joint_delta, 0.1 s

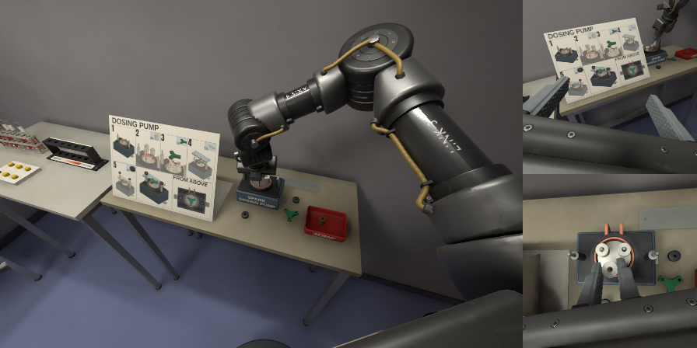R joints 108 8 -120 100 -70 -15 20, 604 -129 998, 48 -16 -86, -32 -95 0, 21. L joints 12 101 -57 106 33 40 -119, 446 467 1083, 63 -76 -15, -76 -56 -34, 110. Torso joints 768. Head -14 44. Camera 130 -20 1468, 70 -17 -70, -24 -97 0

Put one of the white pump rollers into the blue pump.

R495500498498503496498492 L500500500501499499500500
